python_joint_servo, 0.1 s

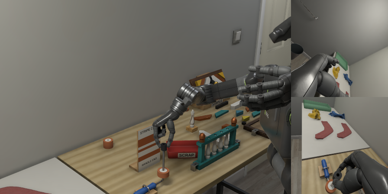R joints 58 35 -57 117 -136 81 -107, 462 -50 189, -2 36 -93, 100 3 -1, 9, tips 15 29 124, 15 61 125, 7 45 63, -10 42 56, -22 42 51. L joints 74 123 -21 125 94 -57 129, 293 433 626, 90 -43 -9, -40 -90 19, 96, tips 15 12 123, 21 -106 124, 4 -106 125, -13 -107 122, -28 -104 102. Torso joints 366. Base. Camera 549 1321 942, -1 -93 -37, -100 1 0
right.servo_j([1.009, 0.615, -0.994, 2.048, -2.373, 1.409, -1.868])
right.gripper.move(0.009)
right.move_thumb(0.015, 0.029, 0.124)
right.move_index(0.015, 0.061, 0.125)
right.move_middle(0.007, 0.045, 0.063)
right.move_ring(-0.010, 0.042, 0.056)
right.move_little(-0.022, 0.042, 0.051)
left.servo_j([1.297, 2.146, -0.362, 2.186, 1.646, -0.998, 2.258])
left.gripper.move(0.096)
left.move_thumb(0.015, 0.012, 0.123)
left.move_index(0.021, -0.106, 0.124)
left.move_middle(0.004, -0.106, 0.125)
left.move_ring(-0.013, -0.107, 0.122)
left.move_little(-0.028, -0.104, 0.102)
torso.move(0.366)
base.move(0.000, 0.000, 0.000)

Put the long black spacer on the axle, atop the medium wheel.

right.servo_j([0.984, 0.617, -1.008, 2.043, -2.401, 1.383, -1.867])
right.gripper.move(0.000)
right.move_thumb(0.016, 0.042, 0.120)
right.move_index(0.017, 0.047, 0.120)
right.move_ring(-0.011, 0.042, 0.056)
right.move_little(-0.021, 0.041, 0.051)
